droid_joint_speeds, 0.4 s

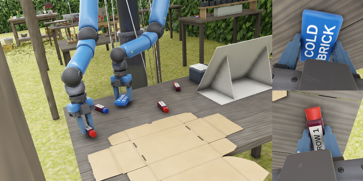R joints 17 33 47 7 -74 -46, 625 -353 34, 14 8 -99, 46 -89 0, 26. L joints -51 22 66 0 -87 17, 389 -162 35, 0 0 -100, -55 -84 1, 60. Torso joints 768. Base. Camera 1499 -285 536, -91 16 -39, 21 97 -11

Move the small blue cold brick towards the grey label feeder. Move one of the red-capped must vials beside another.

[-0.28, -0.46, 0.97, -0.01, -0.52, -0.07, 0.76, 0.22, -0.43, 0.96, -0.01, -0.53, -0.16, 0.40, 0.000, 0.000, 0.000, 0.000]
